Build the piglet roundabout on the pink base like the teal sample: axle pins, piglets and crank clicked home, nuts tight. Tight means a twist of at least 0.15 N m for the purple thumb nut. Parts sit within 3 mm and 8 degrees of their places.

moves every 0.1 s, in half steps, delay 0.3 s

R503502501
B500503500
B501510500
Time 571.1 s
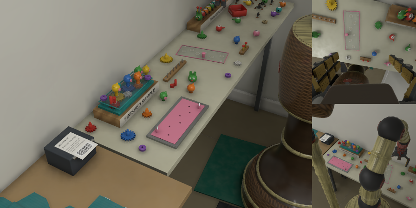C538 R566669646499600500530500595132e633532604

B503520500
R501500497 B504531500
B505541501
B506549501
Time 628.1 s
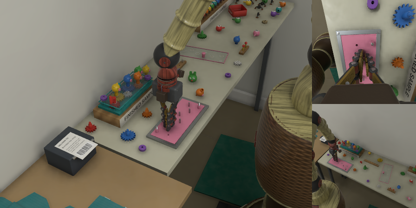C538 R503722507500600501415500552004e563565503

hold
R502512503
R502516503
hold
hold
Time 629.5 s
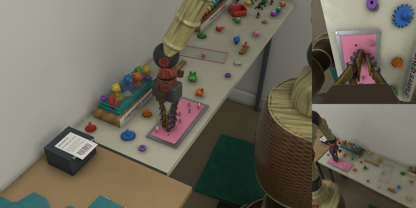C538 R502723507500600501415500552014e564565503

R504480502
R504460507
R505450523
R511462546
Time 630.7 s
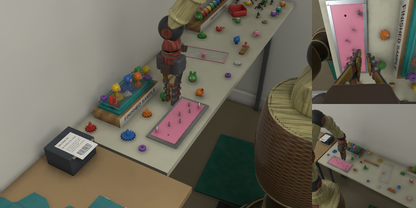C538 R507711535500600500415500552015e573559517

R522506620
R524506619
R522508617
R521510615
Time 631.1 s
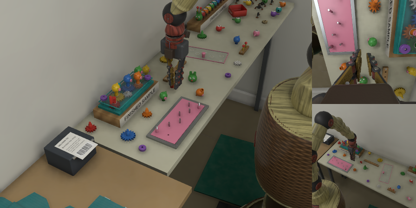C538 R511711559500600500415500553015e574562529

R520512617
R521512618
R522514617
R521516611
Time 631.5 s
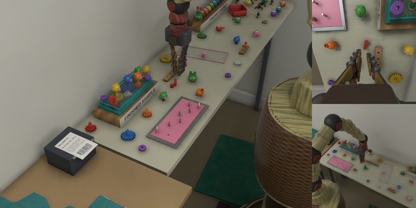C538 R515712583500600499415500553015e575568542

R516520590
R511520564
R506514534
R503506512
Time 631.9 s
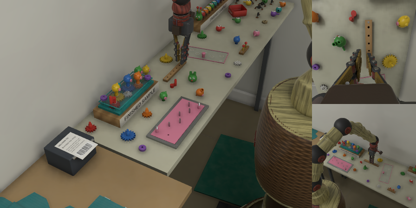C538 R519714606500600499415500553015e575575554

hold
Re470498491
hold
hold
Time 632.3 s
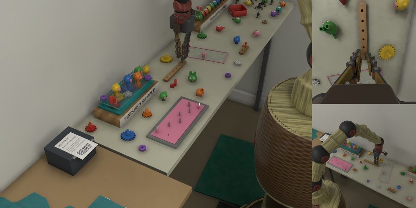C538 R520716612500600500415500552015e575577557

R499514503
R501524502
R501532502
R501528502
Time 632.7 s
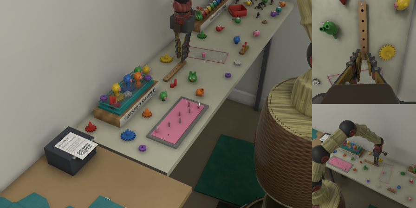C538 R520716612500600500415500552015e574577557

R501518502498500501500
hold
hold
R503502501500500500485
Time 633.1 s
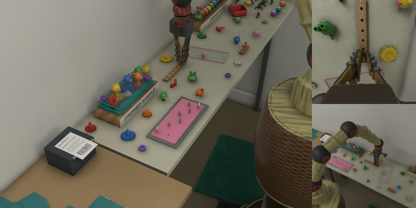C538 R520722612500600500415500552015e573580559

hold
hold
hold
hold
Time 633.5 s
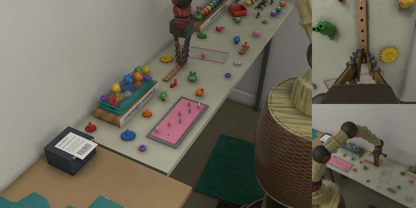C538 R520722612500600500415500553015e573580559

hold
hold
hold
hold
